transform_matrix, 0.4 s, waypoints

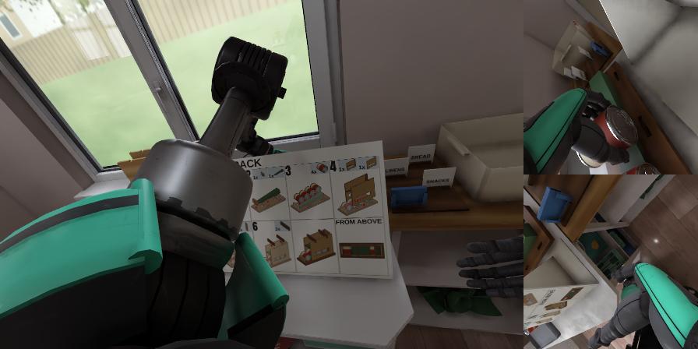R 498 165 120, -74 64 -21, 36 12 -92, 96, tips 15 -12 123, 21 106 124, 4 106 125, -13 107 122, -28 104 102. L 432 610 70, 14 11 -98, -72 69 -2, 63, tips 15 -3 126, 22 -80 125, 4 -81 125, -12 -82 121, -27 -88 110. Base. Head 63 27. Camera 168 83 520, 26 80 -54, 86 -45 -25
right matrix: 0.568 0.364 -0.739 0.498 0.759 0.116 0.640 0.165 0.318 -0.924 -0.211 0.120; gripper: 0.096; thumb: 0.015 -0.012 0.123; index: 0.021 0.106 0.124; middle: 0.004 0.106 0.125; ring: -0.013 0.107 0.122; little: -0.028 0.104 0.102
left matrix: -0.681 -0.719 0.138 0.432 -0.711 0.695 0.111 0.610 -0.176 -0.023 -0.984 0.070; gripper: 0.063; thumb: 0.015 -0.003 0.126; index: 0.022 -0.080 0.125; middle: 0.004 -0.081 0.125; ring: -0.012 -0.082 0.121; little: -0.027 -0.088 0.110
base: 0.000 0.000 0.000
head: 1.106 0.463

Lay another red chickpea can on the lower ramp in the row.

right matrix: 0.567 0.364 -0.738 0.498 0.759 0.116 0.641 0.165 0.319 -0.924 -0.211 0.121
left matrix: -0.681 -0.719 0.140 0.432 -0.710 0.695 0.112 0.609 -0.178 -0.023 -0.984 0.072; gripper: 0.062; thumb: 0.015 -0.002 0.126; index: 0.022 -0.081 0.125; middle: 0.004 -0.082 0.126; little: -0.027 -0.089 0.110
